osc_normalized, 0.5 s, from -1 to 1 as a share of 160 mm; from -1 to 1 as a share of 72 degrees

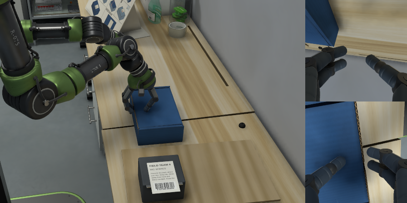R 436 36 88, -7 0 -100, -99 11 7, 34, tips 0 -26 145, 12 25 147, -12 25 146. L 473 259 130, 70 -16 -70, 14 99 -10, 30, tips 0 24 145, 12 -23 147, -12 -22 146. Base. Camera 224 -1031 922, 19 78 -60, 98 -21 3

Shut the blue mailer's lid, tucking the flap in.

[-0.014, -0.019, 0.195, 0.005, 0.017, -0.027, 0.06, 0.000, -0.073, -0.003, 0.000, 0.060, -0.001, 0.000, 0.059, -0.001, 0.047, -0.073, 0.015, -0.071, 0.097, -0.032, 0.63, 0.000, -0.019, -0.003, 0.000, 0.014, -0.003, 0.000, 0.011, 0.001, 0.000, 0.000, 0.000]
